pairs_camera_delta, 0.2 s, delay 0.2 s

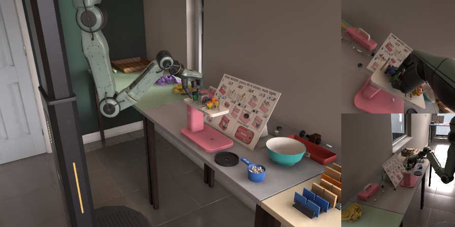R 122 -100 1557, 21 86 47, 87 -39 31, 10, tips 20 36 148, 21 75 150, 9 54 76, -13 52 67. Base. Camera 1549, -3 -92 -39

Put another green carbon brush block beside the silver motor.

position x=+0 y=+0 z=+0 rotation rx=+0.0 ry=+0.0 rz=+0.1 grip=+5 thumb thumb_x=+0 thumb_y=-3 thumb_z=+0 index index_x=-1 index_y=+4 index_z=+0 middle middle_x=+0 middle_y=+0 middle_z=+0 ring ring_x=+0 ring_y=+0 ring_z=+0 | base forward=+0 left=+0 turn_left=+0.0
